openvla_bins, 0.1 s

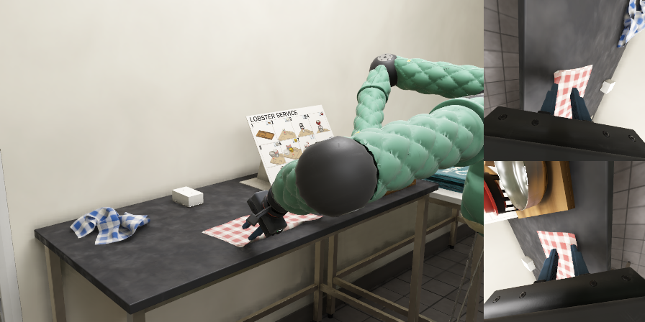R 240 139 1576, -46 57 68, 50 80 -33, 25. L 22 190 1388, -45 56 70, -45 -81 37, 25. Base. Camera 583, -1 -97 -25

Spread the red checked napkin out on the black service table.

120 125 131 125 117 119 67 130 125 130 121 137 134 67 128 128 128
